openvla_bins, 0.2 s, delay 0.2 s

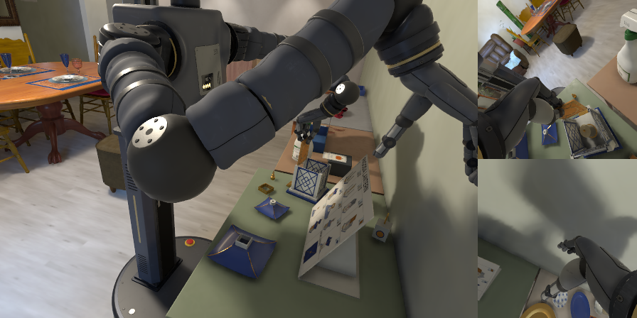R 264 2 401, -6 88 47, 91 24 -33, 96, tips 15 -12 123, 21 106 124, 4 106 125, -13 107 122, -28 104 102. L 240 -69 1023, -7 88 47, 85 30 -43, 0, tips 14 -37 125, 23 -49 125, 5 -50 125, -11 -43 56, -22 -41 51. Base. Camera 607, 6 -88 -47

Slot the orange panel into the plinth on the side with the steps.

128 128 128 128 128 128 255 128 128 128 128 128 128 128 128 128 128 128 128 128 128 128 128 134 131 128 128 128 0 128 128 128 128 128 128 128 128 128 128 128 128 128 128 128 128 128 128
